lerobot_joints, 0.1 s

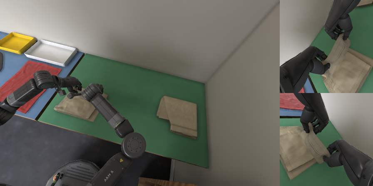R joints 97 32 -84 91 70 -67 36, 594 -79 156, -1 -2 -100, 90 43 -2, 0, tips 16 44 122, 20 59 125, 4 58 125, -13 53 122, -27 55 109. L joints 75 18 -49 87 49 -88 23, 597 44 156, -1 1 -100, -88 47 2, 2, tips 17 -43 122, 22 -60 126, 4 -59 125, -13 -53 121, -27 -54 109. Torso joints 218. Base. Camera 227 -371 885, 54 3 -84, 22 -97 11
{"right_j1.pos": 97.4, "right_j2.pos": 32.1, "right_j3.pos": -83.6, "right_j4.pos": 90.5, "right_j5.pos": 69.8, "right_j6.pos": -66.8, "right_j7.pos": 35.6, "right_grip.pos": 0, "right_thumb_x.pos": 16.3, "right_thumb_y.pos": 44.1, "right_thumb_z.pos": 122.1, "right_index_x.pos": 20.3, "right_index_y.pos": 59.3, "right_index_z.pos": 125.3, "right_middle_x.pos": 3.9, "right_middle_y.pos": 57.6, "right_middle_z.pos": 124.7, "right_ring_x.pos": -12.8, "right_ring_y.pos": 52.5, "right_ring_z.pos": 122.0, "right_little_x.pos": -27.2, "right_little_y.pos": 54.6, "right_little_z.pos": 108.7, "left_j1.pos": 75.2, "left_j2.pos": 17.9, "left_j3.pos": -48.9, "left_j4.pos": 87.0, "left_j5.pos": 48.7, "left_j6.pos": -87.6, "left_j7.pos": 22.5, "left_grip.pos": 2, "left_thumb_x.pos": 16.9, "left_thumb_y.pos": -42.6, "left_thumb_z.pos": 122.2, "left_index_x.pos": 21.5, "left_index_y.pos": -60.3, "left_index_z.pos": 126.1, "left_middle_x.pos": 3.9, "left_middle_y.pos": -58.6, "left_middle_z.pos": 125.4, "left_ring_x.pos": -12.9, "left_ring_y.pos": -52.7, "left_ring_z.pos": 121.5, "left_little_x.pos": -27.5, "left_little_y.pos": -54.4, "left_little_z.pos": 109.4, "t1.pos": 217.6, "forward.pos": 0.0, "left.pos": 0.0, "turn_left.pos": 0.0}

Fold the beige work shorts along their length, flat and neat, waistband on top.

{"right_j1.pos": 97.4, "right_j2.pos": 32.5, "right_j3.pos": -83.6, "right_j4.pos": 91.3, "right_j5.pos": 69.3, "right_j6.pos": -66.7, "right_j7.pos": 36.1, "right_grip.pos": 0, "right_thumb_x.pos": 17.3, "right_thumb_y.pos": 58.5, "right_thumb_z.pos": 115.9, "right_index_x.pos": 19.9, "right_index_y.pos": 46.4, "right_index_z.pos": 120.5, "right_middle_x.pos": 4.3, "right_middle_y.pos": 52.3, "right_middle_z.pos": 122.2, "right_ring_x.pos": -12.8, "right_ring_y.pos": 52.3, "right_ring_z.pos": 121.9, "right_little_x.pos": -27.1, "right_little_y.pos": 54.5, "right_little_z.pos": 108.7, "left_j1.pos": 75.0, "left_j2.pos": 18.2, "left_j3.pos": -48.9, "left_j4.pos": 87.9, "left_j5.pos": 48.4, "left_j6.pos": -87.7, "left_j7.pos": 22.8, "left_grip.pos": 0, "left_thumb_x.pos": 17.5, "left_thumb_y.pos": -57.6, "left_thumb_z.pos": 116.0, "left_index_x.pos": 20.3, "left_index_y.pos": -44.2, "left_index_z.pos": 120.0, "left_middle_x.pos": 4.3, "left_middle_y.pos": -52.0, "left_middle_z.pos": 122.4, "left_ring_x.pos": -12.6, "left_ring_y.pos": -53.2, "left_ring_z.pos": 122.0, "left_little_x.pos": -27.2, "left_little_y.pos": -55.0, "left_little_z.pos": 109.4, "t1.pos": 217.7, "forward.pos": 0.2, "left.pos": 0.0, "turn_left.pos": 0.0}
